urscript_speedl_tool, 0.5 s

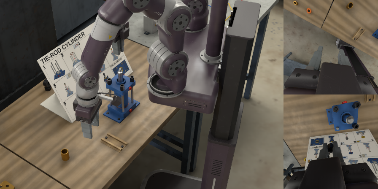R -94 1064 1434, 0 100 1, -56 1 -83, 16. L -161 1019 953, 0 100 0, 29 0 96, 46. Base. Camera 1321, 0 67 74, 100 0 0

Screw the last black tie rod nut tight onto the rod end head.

speedl(in_tool([0.036, 0.051, 0.097, 0.02, 0.00, -0.33]), a=5) # right
rq_move(255) # right
speedl(in_tool([0.000, 0.000, 0.000, 0.00, 0.00, 0.00]), a=5) # left
rq_move(130) # left
set_base([0.000, 0.000, 0.000])
